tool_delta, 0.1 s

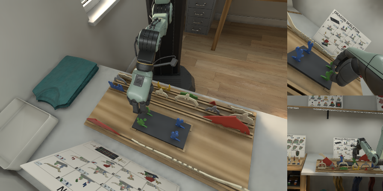R -70 544 293, -3 100 -7, -43 -8 -90, 16, tips 19 38 148, 31 73 150, 8 73 149, -13 49 76. Base. Camera 656, -12 84 53, 99 14 0

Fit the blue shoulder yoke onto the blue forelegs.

R500501487500500500499t500501500i500500500m500499500r500500503 B500500500
